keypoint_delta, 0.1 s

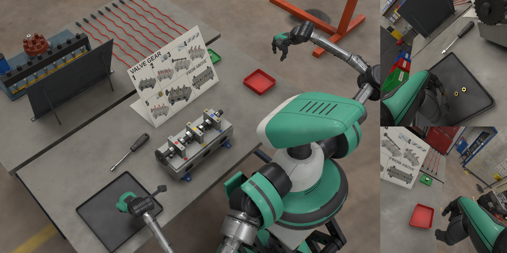R 364 1153 1265, 0 100 0, -43 1 90, 22, tips 15 21 124, 16 72 125, 6 44 74, -10 40 66, -21 39 60. L -238 1358 639, 1 100 0, 69 -1 -73, 0, tips 18 -35 106, 19 -55 108, 6 -45 63, -10 -43 56, -22 -42 51. Base. Camera 1404, -1 80 61, 100 2 0

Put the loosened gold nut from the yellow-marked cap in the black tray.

R500500500t500500500i500500500m500500500r500500500l500500500 L496524496497499503503499496t501496498i501506496m500500501r500501500l501500500 B500500500
